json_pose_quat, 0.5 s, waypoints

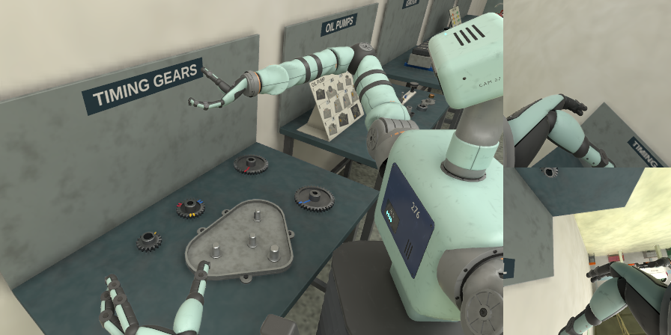R 495 -318 513, 93 -1 37, 21 83 -51, 81, tips 13 -10 103, 20 89 104, 5 90 105. L 464 238 495, 25 -97 3, -97 -25 1, 81, tips 13 10 103, 18 -89 104, 3 -89 105. Camera 366 483 805, 0 -83 -55, -100 -1 2
{"right": {"position": [0.495, -0.318, 0.513], "rotation": [0.790, -0.160, 0.540, -0.241], "gripper": 0.081, "thumb": [0.013, -0.010, 0.103], "index": [0.020, 0.089, 0.104], "middle": [0.005, 0.090, 0.105]}, "left": {"position": [0.464, 0.238, 0.495], "rotation": [0.440, 0.553, -0.424, 0.566], "gripper": 0.081, "thumb": [0.013, 0.010, 0.103], "index": [0.018, -0.089, 0.104], "middle": [0.003, -0.089, 0.105]}}

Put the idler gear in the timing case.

{"right": {"position": [0.499, -0.403, 0.356], "rotation": [0.493, 0.579, 0.635, 0.136]}, "left": {"rotation": [0.440, 0.553, -0.424, 0.567]}}
